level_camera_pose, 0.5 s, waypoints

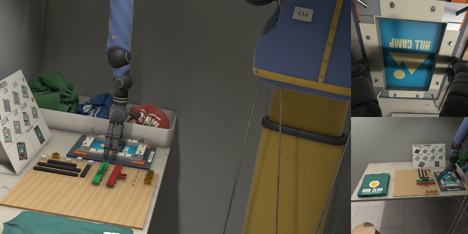R -130 769 2098, 0 100 0, -7 0 -100, 152, tips 0 -109 165, 15 105 169, -15 105 169. Camera 803, 4 28 96, 99 -15 0
R467692774500600500493500400152t500500500i500500500m500500500

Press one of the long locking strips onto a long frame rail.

R467687774500600500493500400152t500493495i500510493m500510494
